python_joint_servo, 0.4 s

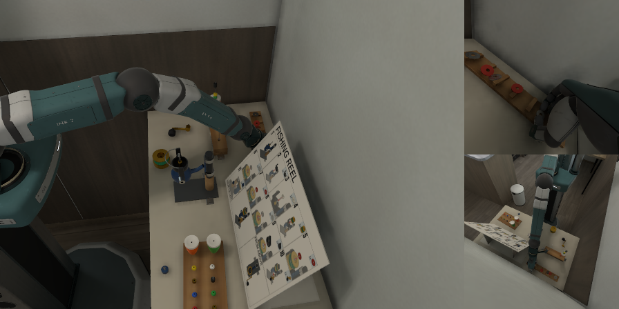R joints -21 80 57 5 16, 734 282 3, -3 17 -99, 99 14 -1, 6, tips 18 30 106, 18 59 108, 6 43 74. Torso joints 737. Base. Camera 529 -512 973, 7 63 -77, 100 -7 4
arm.servo_j([-0.363, 1.402, 0.990, 0.092, 0.280])
arm.gripper.move(0.006)
arm.move_thumb(0.018, 0.030, 0.106)
arm.move_index(0.018, 0.059, 0.108)
arm.move_middle(0.006, 0.043, 0.074)
torso.move(0.737)
base.move(0.000, 0.000, 0.000)

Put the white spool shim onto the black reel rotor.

arm.servo_j([-0.364, 1.382, 1.012, 0.093, 0.281])
arm.gripper.move(0.000)
arm.move_thumb(0.018, 0.038, 0.103)
arm.move_index(0.019, 0.053, 0.105)
arm.move_middle(0.007, 0.043, 0.069)
base.move(0.000, 0.000, -0.001)
